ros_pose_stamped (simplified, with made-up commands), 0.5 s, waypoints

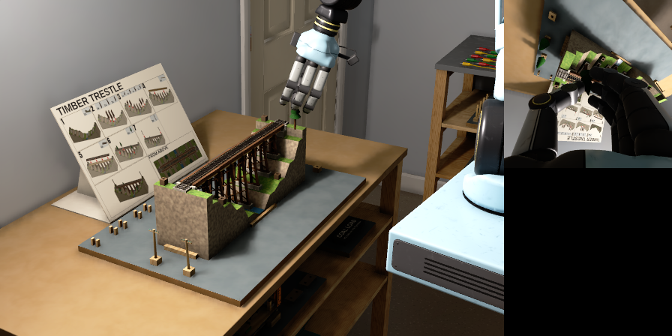R 657 -207 253, 25 24 -94, -57 82 5, 9, tips 0 -18 175, 30 11 177, 0 15 179, -30 11 177. Base. Camera -278 1166 834, 56 -72 -42, -79 -61 -1
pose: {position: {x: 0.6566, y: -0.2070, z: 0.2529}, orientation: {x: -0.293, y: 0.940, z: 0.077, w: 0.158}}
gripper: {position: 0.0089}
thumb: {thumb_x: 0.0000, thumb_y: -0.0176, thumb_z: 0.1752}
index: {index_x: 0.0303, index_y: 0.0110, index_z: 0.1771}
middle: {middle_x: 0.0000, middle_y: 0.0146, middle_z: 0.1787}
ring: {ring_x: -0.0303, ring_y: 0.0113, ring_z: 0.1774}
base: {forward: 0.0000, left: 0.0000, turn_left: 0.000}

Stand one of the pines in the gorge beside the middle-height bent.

pose: {position: {x: 0.6544, y: -0.1353, z: 0.1936}, orientation: {x: -0.318, y: 0.931, z: 0.081, w: 0.159}}
gripper: {position: 0.0000}
thumb: {thumb_x: 0.0000, thumb_y: -0.0151, thumb_z: 0.1746}
index: {index_x: 0.0303, index_y: 0.0109, index_z: 0.1771}
middle: {middle_x: 0.0000, middle_y: 0.0108, middle_z: 0.1768}
